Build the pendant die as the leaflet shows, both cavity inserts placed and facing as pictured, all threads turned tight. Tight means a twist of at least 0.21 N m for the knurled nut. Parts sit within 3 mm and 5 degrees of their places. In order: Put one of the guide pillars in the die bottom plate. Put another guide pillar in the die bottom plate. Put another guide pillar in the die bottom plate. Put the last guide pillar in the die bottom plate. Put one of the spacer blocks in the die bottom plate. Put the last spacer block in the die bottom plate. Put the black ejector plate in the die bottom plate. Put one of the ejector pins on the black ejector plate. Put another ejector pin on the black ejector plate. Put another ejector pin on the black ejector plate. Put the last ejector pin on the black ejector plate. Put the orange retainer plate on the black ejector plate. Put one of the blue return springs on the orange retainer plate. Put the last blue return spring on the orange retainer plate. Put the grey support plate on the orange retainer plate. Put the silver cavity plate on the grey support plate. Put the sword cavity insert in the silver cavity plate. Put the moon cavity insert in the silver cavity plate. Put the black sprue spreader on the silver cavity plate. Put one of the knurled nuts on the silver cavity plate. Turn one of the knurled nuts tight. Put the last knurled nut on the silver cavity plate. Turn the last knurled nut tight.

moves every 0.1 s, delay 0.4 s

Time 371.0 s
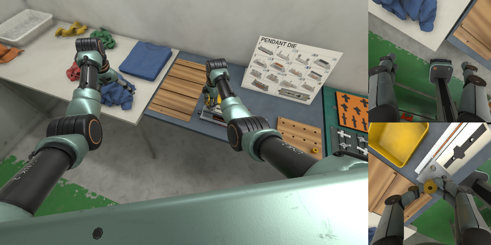C560 R534671379500600500540500408017t500482645i512516647m488516646e548604300 L422646373500600500599500514126t500575645i512426647m488426647e433592294

R500499498500462500500t500496500i500506500m500505500
R499499498500452500500i500504500m500503501
R499498498500449500500
R499498498500447500500t500500499
R500499498500447500500t500501500
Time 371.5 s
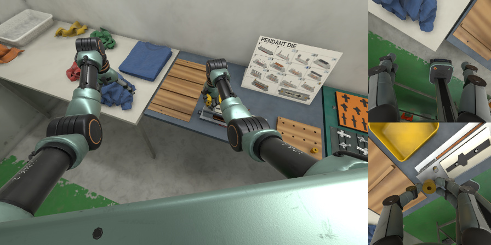C560 R534671379500600500564500423026t500477646i512520647m488521646e548604300 L422646374500600500599500514126t500575645i512426647m488426647e433592294

R501499498500447500500t500501500
R501498498500447500500
R501498498500447500500
R500499498500446500500
R501499499500446500500
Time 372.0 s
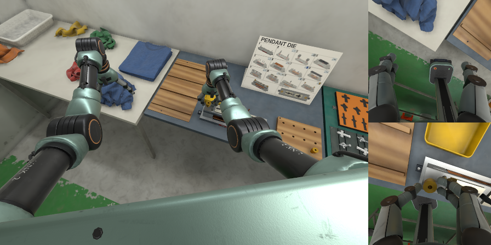C560 R534671379500600500600500510030t500475646i512523647m488523647e548604300 L422646374500600500599500514126t500575645i512426647m488426647e433592294

R501499499500446500500
R501499499500447500500
R501499498500447500500
R501498498500446500500
R501498498500447500500
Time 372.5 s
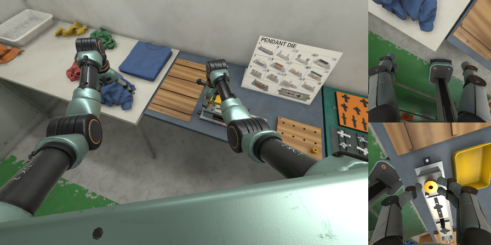C560 R534671378500600500547500588030t500476646i512523647m488523647e548605300 L422646374500600500599500514126t500575645i512426647m488426647e433592294

R501499499500448500500
R501499499500447500500
R501499499500447500500
R501499499500447500500
R500499500500447500500
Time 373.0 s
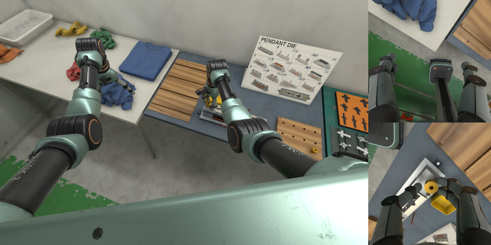C560 R534671378500600500451500587030t500476646i512523647m488523647e548605299 L422646374500600500599500514126t500575645i512426647m488426647e433592294

R500499500500447500500
R500499499500446500500
R500499498500448500500
R500499499500446500500
R500499499500447500500
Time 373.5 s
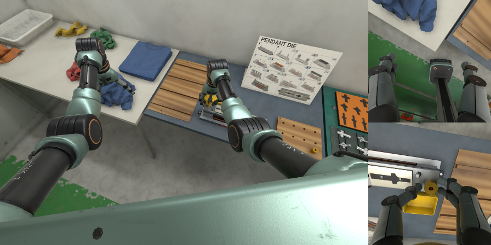C560 R535671379500600500400500506030t500476646i512523647m488523647e548605300 L422646374500600500599500514126t500575645i512426647m488426647e433592294

R500498499500448500500
R499498498500446500500
R499499498501450500500
R500499498501470500500
R501499499500488500500
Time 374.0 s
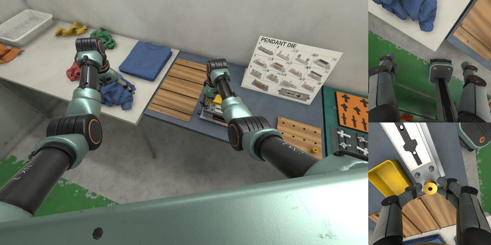C560 R535671379500600500440500420030t500476646i512523647m488523647e548604301 L422646374500600500599500514126t500575645i512426647m488426647e433592294

hold
hold
R500499498500501500500t500505500i500495500m500495500
R500499498500502500500i500494500m500494500
R500499498500503500500t500505500m500494500
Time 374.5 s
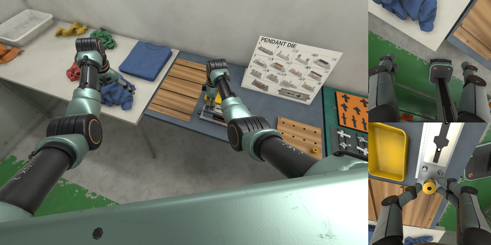C560 R534671379500600500494500400030t500476646i512523647m488523647e548604300 L422646374500600500599500514126t500575645i512426647m488426647e433592294

R500498498500506500500t500502499i500499499m500499499
R500498498500514500500t500506497i500498498m500497498
R501499498500524500500t500510496i500495498m500494497
R501499498500537500500t500511496i500494498m500493497
R501499498500548500500i500494498m500492497
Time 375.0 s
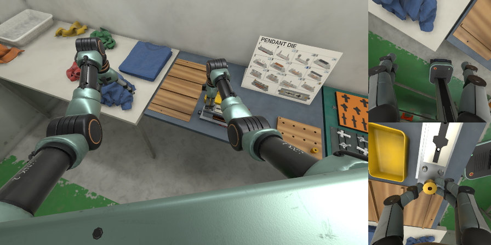C560 R534671379500600500490500400022t500479646i512518647m488518647e548604300 L422646374500600500599500514126t500575645i512426647m488426647e433592294

R501498497500552500500t500511496i500494498
R501498497500553500500t500512496i500493498m500491498
R501499497500554500500
R501498497500554500500
R501498497500553500500
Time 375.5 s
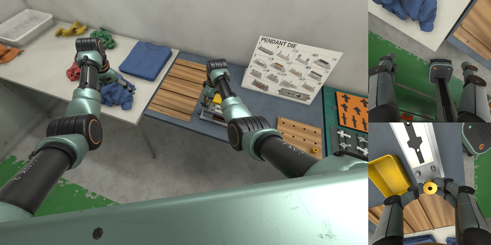C560 R534671379500600500433500425018t500481645i512516645m488517646e548604300 L422646373500600500599500514126t500575645i512426647m488426647e433592294

R500499497500553500500
R500499497500554500500
R500499497500552500500
R500499497500553500500
R500499497500554500500t500510496i500491497m500490497
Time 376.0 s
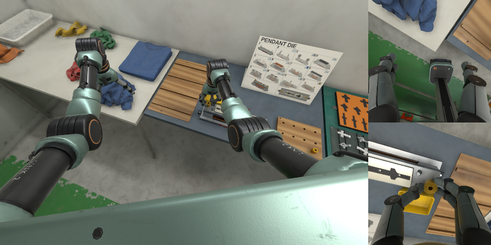C560 R535671379500600500401500516018t500482645i512516646m488518646e549604300 L422646373500600500599500514126t500575645i512426647m488426647e433592294

R500499498500553500500
R500499498500554500500
R500498498500554500500
R500498498500553500500
R500499498500552500500
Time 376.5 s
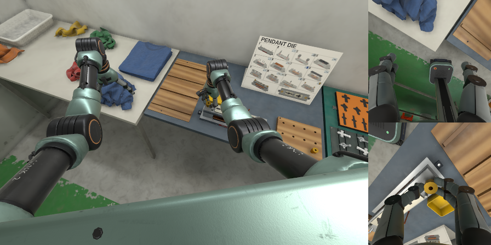C560 R534671378500600500458500591017t500483645i512517646m488518646e548605299 L422646373500600500599500514126t500575645i512426647m488426647e433592294

R500499498500553500500
R500498498500554500500
R500498499500554500500
R500499499500552500500
R500498498500552500500
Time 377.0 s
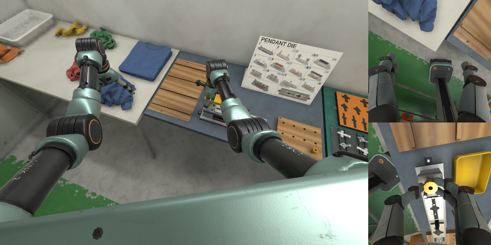C560 R534671378500600500553500585017t500482645i512517646m488517646e548605299 L422646373500600500599500514126t500575645i512426647m488426647e433592294

R501498498500554500500
R501499499500554500500
R501499498500553500500
R501498498500552500500
R501498498500552500500
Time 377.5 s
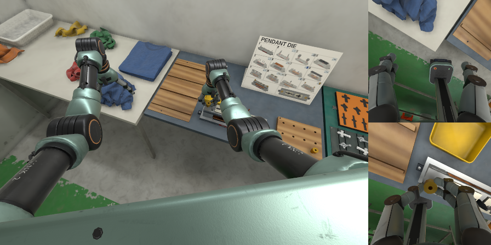C560 R534671379500600500600500501017t500482645i512516646m488517646e548604300 L422646373500600500599500514126t500575645i512426647m488426647e433592294

R501499498500549500500m500493497
R500498498501532500500
R500498498
R500498498500502500500
hold
